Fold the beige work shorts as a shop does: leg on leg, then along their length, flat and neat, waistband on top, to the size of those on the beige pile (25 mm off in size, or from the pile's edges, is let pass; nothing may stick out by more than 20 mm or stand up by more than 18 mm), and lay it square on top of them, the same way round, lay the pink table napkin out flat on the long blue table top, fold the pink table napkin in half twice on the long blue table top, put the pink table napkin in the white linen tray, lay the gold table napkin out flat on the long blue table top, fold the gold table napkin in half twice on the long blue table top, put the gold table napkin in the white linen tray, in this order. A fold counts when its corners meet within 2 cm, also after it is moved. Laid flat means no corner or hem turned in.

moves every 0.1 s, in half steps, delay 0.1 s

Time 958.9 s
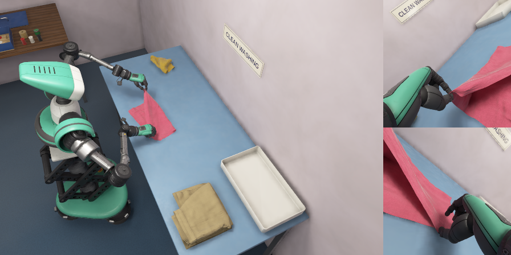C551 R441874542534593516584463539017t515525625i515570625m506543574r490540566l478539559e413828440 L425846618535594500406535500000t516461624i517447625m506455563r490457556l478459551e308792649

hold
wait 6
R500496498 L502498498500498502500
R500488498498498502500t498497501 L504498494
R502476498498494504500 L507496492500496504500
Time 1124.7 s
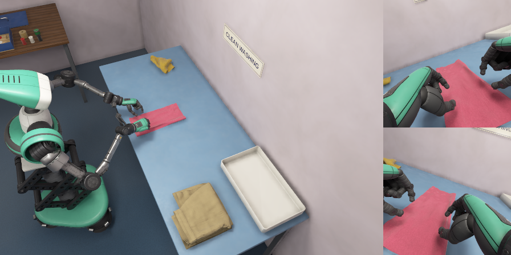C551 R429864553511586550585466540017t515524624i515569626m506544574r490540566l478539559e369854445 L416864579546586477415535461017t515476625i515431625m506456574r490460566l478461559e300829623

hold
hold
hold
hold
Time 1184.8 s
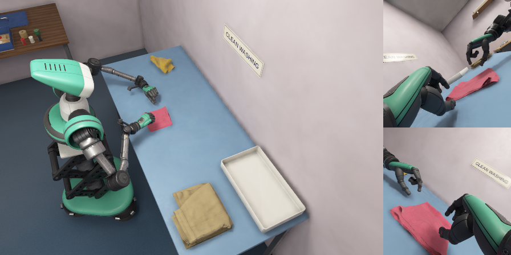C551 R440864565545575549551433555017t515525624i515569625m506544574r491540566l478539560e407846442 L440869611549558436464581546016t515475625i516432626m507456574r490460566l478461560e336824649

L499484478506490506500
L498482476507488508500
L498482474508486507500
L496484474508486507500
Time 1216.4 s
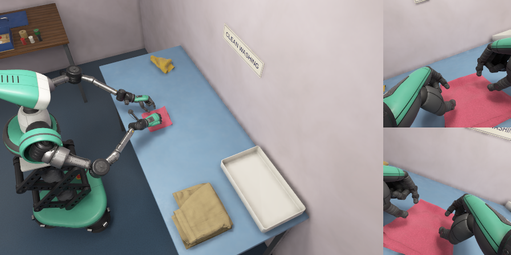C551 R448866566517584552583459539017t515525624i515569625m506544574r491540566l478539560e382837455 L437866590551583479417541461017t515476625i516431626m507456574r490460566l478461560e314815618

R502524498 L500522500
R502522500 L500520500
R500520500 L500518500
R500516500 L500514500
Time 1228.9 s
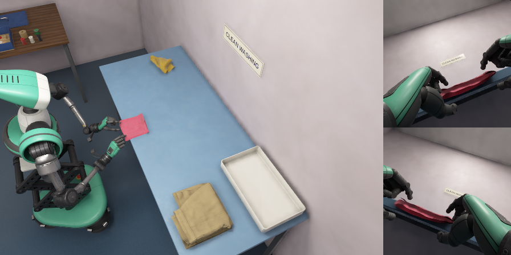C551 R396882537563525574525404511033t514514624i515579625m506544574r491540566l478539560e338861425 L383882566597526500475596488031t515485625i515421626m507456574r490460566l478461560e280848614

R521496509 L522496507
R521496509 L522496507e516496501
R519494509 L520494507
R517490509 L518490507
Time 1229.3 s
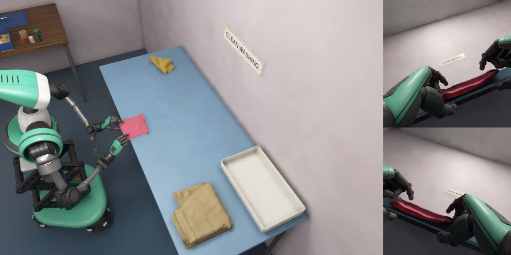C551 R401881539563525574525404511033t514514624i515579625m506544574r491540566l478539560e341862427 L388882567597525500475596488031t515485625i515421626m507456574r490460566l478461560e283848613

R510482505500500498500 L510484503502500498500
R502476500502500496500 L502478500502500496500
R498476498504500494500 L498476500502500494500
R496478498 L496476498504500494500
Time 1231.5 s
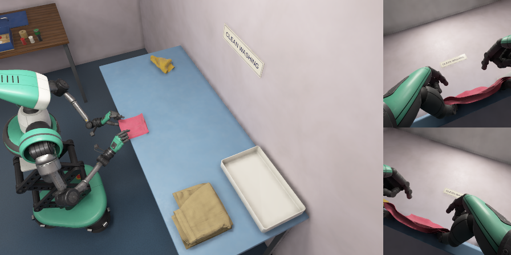C551 R402872540562526574526404512033t514514624i515579625m506544574r491540566l478539560e340861425 L389872569596526500474596487032t515486625i515421626m507456574r490460566l478461560e282844617

hold
hold
R498502500t500502500i500498500 L498502500t501498501i500502500
R498504500t501505500i501495500 L498506500t500496500i500505499
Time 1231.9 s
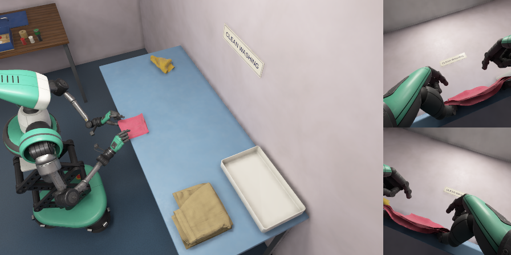C551 R403872540562528574528405513033t514514624i515579625m506544574r491540566l478539560e340861425 L389872570596528500472595487032t515486624i515421626m507456574r490460566l478461560e281843618

R498506500t502516498i502485498m500500498r499500498l501500498 L498506498t501484498i501516498m500500498r500500498l501500498
R498506498t500504500i500496500m500500501r499500500l501500500 L498506498t500496500i500504500m499500500r501500500l501500500
R498506498t500503500i500498500m500500501 L498504498t500497500i500502500m500500501
R498506498t500504500i500496500m500500501r500500501l500500501 L498504500t500495500i500504500m500500501r500501500l500501500
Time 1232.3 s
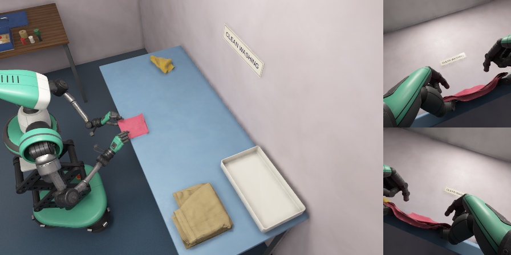C551 R402873540562528574528405513018t516523624i516569625m506543573r490540565l479539559e340861425 L388874569596528500472595487017t516477624i516432625m506456573r490460565l479461559e281844617

R498506500t501516496i502483496m500500497r500500498l500500498 L498506498t501483496i502517496m500500497r499500497l500500498
R498506500t499500500i499500500m500501500r501500500l500499500 L498506498t501480494i502520494
R498504498t499501501i499501501m500500501r500500501l500500501 L498504498t499501501i499498501m500500501r500500501l500500501
R496506498t500501500i499500500m500500501r500500501l501500500 L498506498t500505502i499494503m500500502r500500502l500500501
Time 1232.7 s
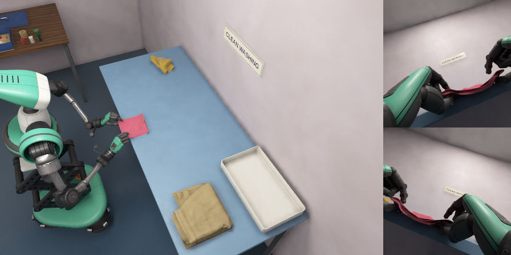C551 R402875540562528574528405513010t515529623i516564624m506544573r490540565l479539559e340861425 L388875569596528500472595487000t516462620i517446621m506457571r490460563l479461558e281844617

R496506498t500499501i499501501l500500501 L496506498t501493499i501506499m500499500r500499500l500500499
R498506500t500504501i500498501 L496506498t502483495i503518494m500500497r500500497l501500497
R498506498t500502501i500499501 L498506500t499503502i499496502m500500501r500500501l500500501
R498506498t500505500i500495500m500500501 L498506500t498506503i498492503
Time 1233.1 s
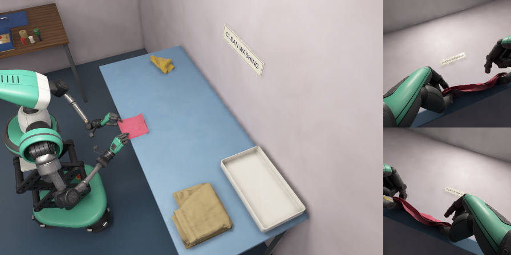C551 R401876539562528574528405513011t515528624i515565625m506544574r490540566l479539560e340861425 L387876569596528500472595487000t517461621i517446622m506456572r490459564l479461557e281845617

R498506498t500506500i501494500 L498506498t500492498i501506498m500500501r500500501l500500501
R498506500 L498504498t502474489i504524489m500500497r500500497l501499498
Rt500508498i501492498m500500499l501501499 L498502498t504469485i506529485r500500497
R498500500t501515495i502486495m500500497r500500497l501500497 Lt499500500i499499500m500500502r500500501l500500501
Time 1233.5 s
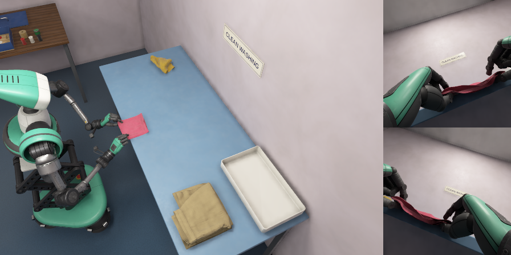C551 R401878539562528574528405513000t515536625i516558626m506543575r490540566l478539560e340861425 L387877569596528500472595487000t516460622i518445623m506456572r490460564l479460557e281845616

Rt499500500i499500500m499500500r500500501l501500500 Lt501488496i501510496m500500501r500500501l500500501
Rm500500501r500500501l500500501 Lt503477490i504520490m500500497r500499498l500500498
Rt501510496i502490496m500499500r500500501l500501500 Lt503472486i505526486m500500497r500500497
Rt503524490i505476489m500500497r500500497l500500498 Lm500500497r500500497
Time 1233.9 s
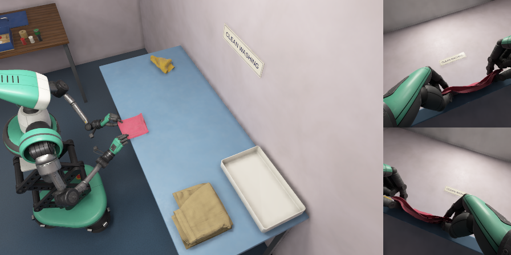C551 R401878539562528574528405513000t515538624i516556625m506543574r490540566l479539559e340861425 L387877569596528500472595487000t516460623i516445623m506456572r490460564l479460557e281845616

Rt504532484i506469483l501500497 Lm500500497r500500497l501499498
Rm500500497r500500497l501500497 Lt503472486i505527486l501499498
Rm500500497r500500497 Lm500500497r500499497l500499498
Rt504531484m500500497r500500497l500500498 Li505528485m500500497r500499497l500500498
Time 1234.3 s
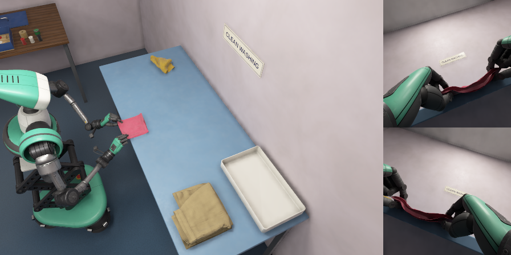C551 R401878539562528574528405513000t515540623i517555625m506543570r490540562l479539556e340861425 L387877569596528500472595487000t516459623i517445624m507456567r490459559l479459554e281845616

Ri506469482m500500497r500500497l500500498 Lt504471485m500500497l500500498
Rm500500497r500500497l500500498 Lt504470485r500499498l500499498
Ri506468482m500500497l500501498 Lm500499498
Rm500500497r500501498l500501498 Lr499499499
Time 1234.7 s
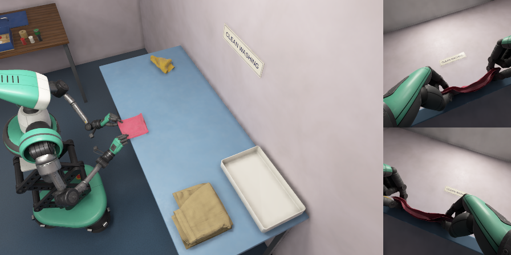C551 R401878539562528574528405513000t515541623i517555625m506544567r490540559l479540554e340861425 L387877569596528500472595487000t516459623i517445624m507456564r490458557l478459551e281845616

Rm500500497l500501498 L500500500i506529485r499499499
Rm500501498r500501498
Rt504532483m500501498r499501499l500501499 Li506529484
Lt504469484i506529484
Rr499502499
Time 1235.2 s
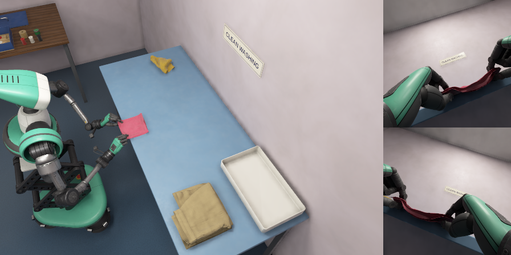C551 R401878539562528574528405513000t515540624i517555625m506545563r490541557l478541551e340861425 L387877569596528500472595487000t516460623i516445624m507455563r490457556l478458551e281845616

R500496500498500502500 L500496500498500502500
R502492500496500506500 L500492502496500506500
R504484500495502510500 L504484504497500510500
R506476502493502514500 L506476504495500514500
R508466503493500516500 L508466505493500516500e493472520
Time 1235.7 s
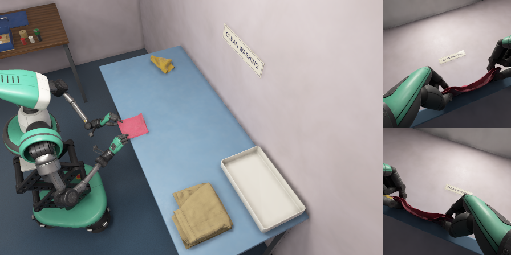C551 R401876539561532573532406515000t515540624i517555625m506545563r490543556l478542551e339861424 L387876569595532499468594485000t516460623i516445624m507455563r490457556l478458551e280844617

R510460503491500519500 L510460505491500519500e493468522
R510462503491500521500 L510464505491500519500
R510468503491500521500 L510468505491500521500
R512468503491500521500 L510470507489500521500
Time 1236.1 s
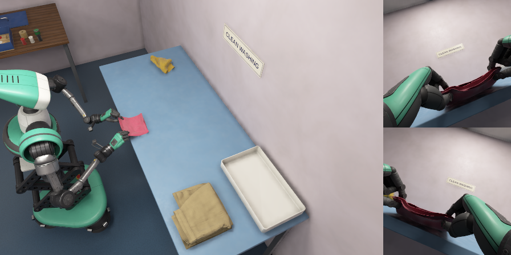C551 R403869540556544570544412520000t515540624i517555625m506545563r490543556l478542551e333862424 L389869570590544497456588480000t515460623i516445624m507455563r490457556l478458551e279838621

R512466505491500521500 L514468507489500521500
R514464507489500521500 L516466507489500521500
R517468509489500521500 L517464509491500521500
R519468509489500523500 L519464509491500523500i506529484
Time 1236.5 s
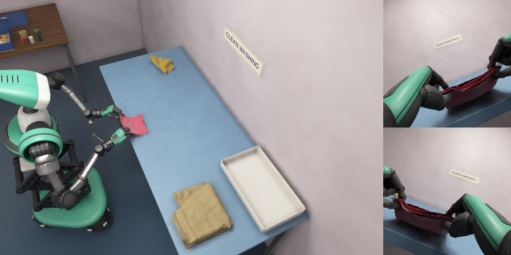C551 R405864541549554568555420525000t515540624i517555625m506545563r490543556l478542551e339860423 L391864571583555494445579474000t515460623i516445624m507455563r490457556l478458551e278833624

R519464509489500523500 L519462509489500523500
R519464509489500523500 L519462511489500521500e517462515
R519464509489500523500 L519464511489500521500
R519464509489498523500 L521464509489500523500
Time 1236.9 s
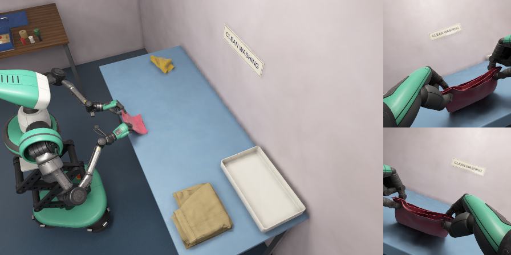C551 R409856543539568562568433531000t515540624i517555625m506545563r490543556l478542551e355852423 L395856573572568489432566469000t515460623i516446624m507455563r490457556l478458551e281827627

R519464509489498523500 L521464509489500523500
R519464509489500521500 L521462511489500521500
R521464511489500521500 L521462511491500521500
R523462511491500521500 L523464511491500521500t504468483
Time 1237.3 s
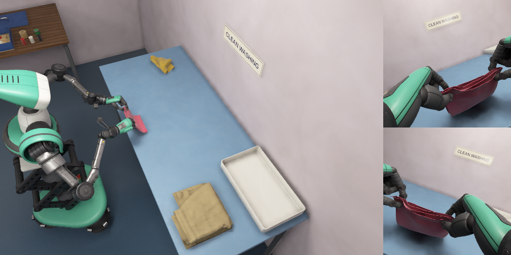C551 R413849544527578557577447535000t515541623i517555625m506545563r490543556l478542551e366846426 L399849575561578483423553464000t515460624i517446624m507455563r490457556l478458551e285820629

R525464510491500521500 L523466513491500521500
R523464511491500521500 L523464511489500521500
R523464511491500521500 L523462511489498521500
R523462511489500521500 L523464511489498521500
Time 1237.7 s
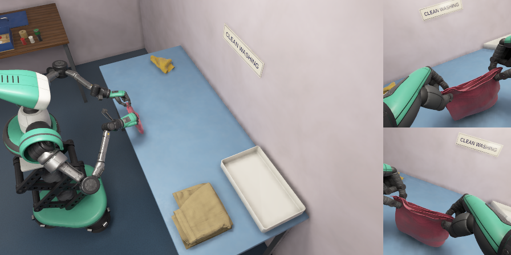C551 R417843546517584552583460538000t515541623i517555625m506545563r490543556l478542551e374840433 L403843577550584479417540462000t515460624i517446624m507455563r490457556l478458551e290813629

R521462511489500521500e534466536 L521464511491500521500e530464496
R519462509491500519500 L519464511491500519500
R516462507493500516500 L516462507491500517500
R514462507493500514500 L514462507493500516500
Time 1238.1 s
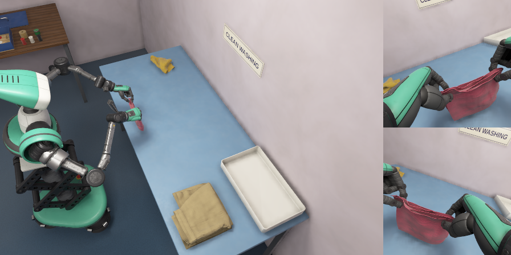C551 R422835548502589546589477540000t515541623i517555625m506545563r490543556l478542551e381834441 L408835579536589472412523459000t515461624i517446624m507455563r490457556l478458551e296806628

R514462507493500514500 L514460507493500514500
R514460507493500514500 L514460507493500514500
R514460505493500512500 L514462505495500514500
R510462505495500512500 L512462503495500512500
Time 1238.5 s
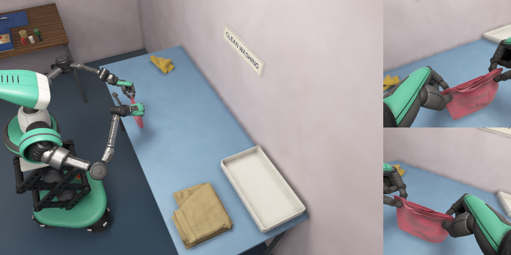C551 R424827550492591541590489541000t515541623i517555625m506545563r490543556l478542551e385828448 L411827580526591467410511458000t515461624i517446624m507455563r490457556l478458551e302802627

R508468503495500510500 L508468503495500510500
R506476502497500508500 L504476504495500508500
R502482502496500506500 L502482502496500506500
R500490500498500504500
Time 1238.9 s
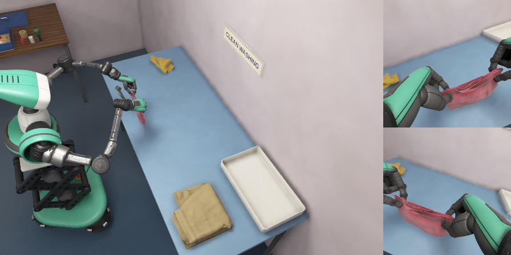C551 R426820550485591538591498542000t515541623i517555625m506545563r490543556l478542551e388823454 L412820581519591464409502458000t515460623i517446624m507455563r490457556l478458551e306799624

R500496500 L500496500500500502500
hold
hold
hold
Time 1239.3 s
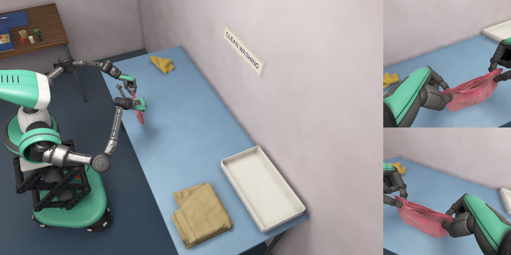C551 R426819550483591537591500542000t515541623i517555625m506545563r490543556l478542551e388822455 L412819581517591463409500458000t515460623i517446624m507455563r490457556l478458551e307798624

hold
hold
hold
hold
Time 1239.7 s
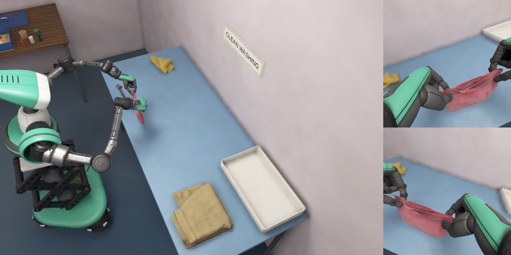C551 R426819551483591537591500542000t515541623i517555625m506545563r490543556l478542551e388822455 L412819581517591463409500458000t515460623i517446624m507455563r490457556l478458551e307798624

hold
hold
hold
hold
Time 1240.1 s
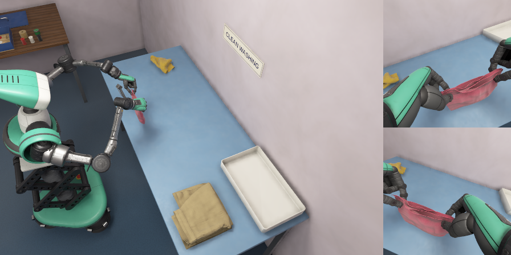C551 R426819551483591537591500542000t515541623i517555625m506545563r490543556l478542551e388822455 L412819581517591463409500458000t515460623i517446624m507455563r490457556l478458551e307798624

B501498500
B503494500
B505489500
B508483500
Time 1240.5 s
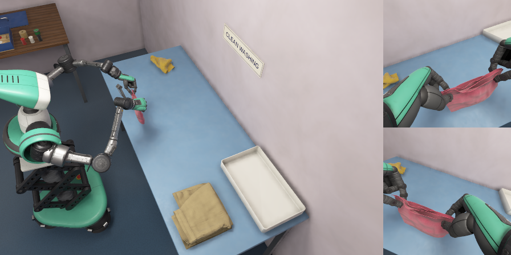C551 R426819550483591537591500542000t515541623i517555625m506545563r490543556l478542551e389822454 L413819581517591463409500458000t515460623i517446624m507455563r490457556l478458551e308798623

B511477500
B514471500
B517466500
B519461501
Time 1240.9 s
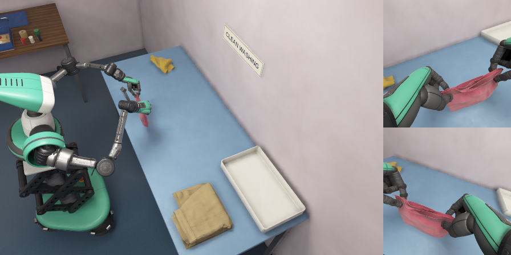C551 R435819544483591537591500542000t515541623i517555625m506545563r490543556l478542551e397822448 L421819574517591463409500458000t515460623i517446624m507455563r490457556l478458551e315798617

B521457501
B523453500
B525448500
B527444500
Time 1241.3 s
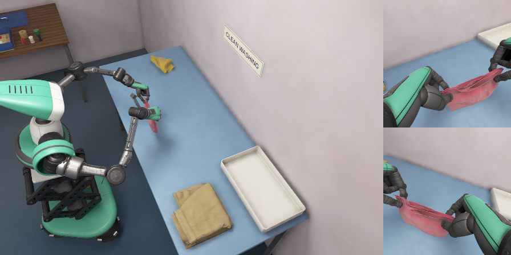C551 R450819531483591537591500542000t515541623i517555625m506545563r490543556l478542551e413822436 L436819562517591463409500458000t515460623i517446624m507455563r490457556l478458551e331798605

B529441501
B530439500
B531436501
B532434500
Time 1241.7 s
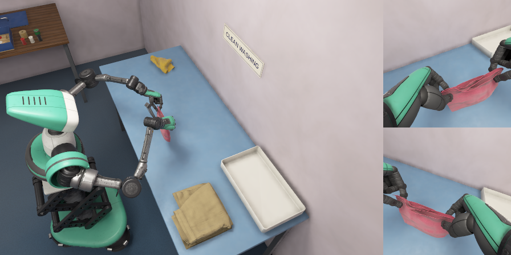C551 R471819514483591537591500542000t515541623i517555625m506545563r490543556l478542551e434822419 L457819544517591463409500458000t515460623i517446624m507455563r490457556l478458551e352798587

B533433501
B533432500
B533432501
B533432500
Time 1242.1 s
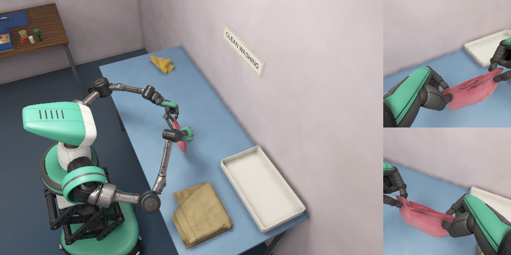C551 R496819495483591537591500542000t515541623i517555625m506545563r490543556l478542551e458822399 L482819525517591463409500458000t515460623i517446624m507455563r490457556l478458551e376798568

B533433500
B532434500
B531435501
B530437501
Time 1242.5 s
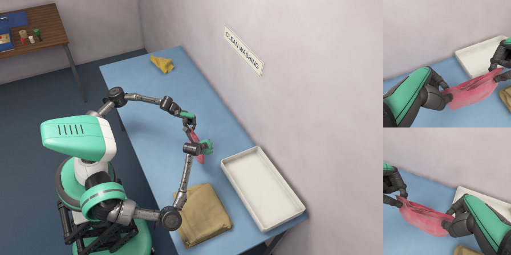C551 R520819475483591537591500542000t515541623i517555625m506545563r490543556l478542551e483822379 L507819505517591463409500458000t515460623i517446624m507455563r490457556l478458551e401798548

B529440501
B528444500
B526447500
B524451500
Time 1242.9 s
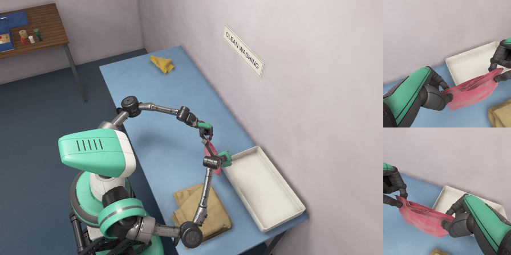C551 R543819457483591537591500542000t515541623i517555625m506545563r490543556l478542551e505822362 L529819487517591463409500458000t515460623i517446624m507455563r490457556l478458551e422798530

B522455501
B520459500
B517464500
B514470500
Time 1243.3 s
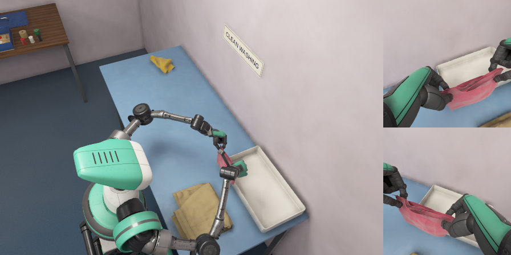C551 R559819444483591537591500542000t515541623i517555625m506545563r490543556l478542551e522822348 L545819474517591463409500457000t515460623i517446624m507455563r490457556l478458551e439798517

B512475500
B510480500
B507486500
B504492500
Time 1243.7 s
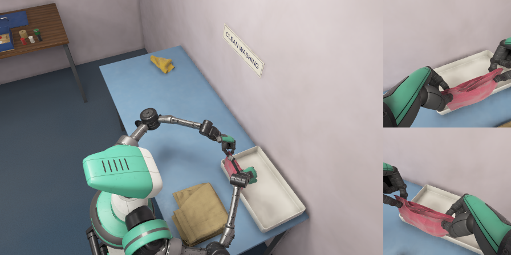C551 R569819436483591537591500542000t515541623i517555625m506545563r490543556l478542551e532822341 L555819466517591463409500458000t515460623i517446624m507455563r490457556l478458551e449798509

hold
hold
hold
hold
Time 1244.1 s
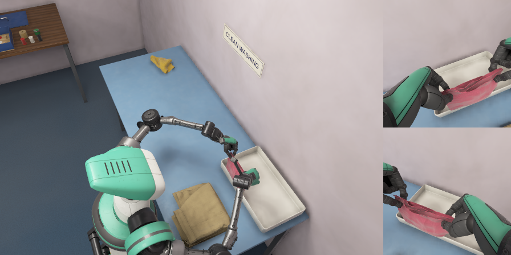C551 R571819435483591537591500542000t515541623i517555625m506545563r490543556l478542551e534822339 L557819465517591463409500458000t515460623i517446624m507455563r490457556l478458551e451798508

hold
hold
hold
hold
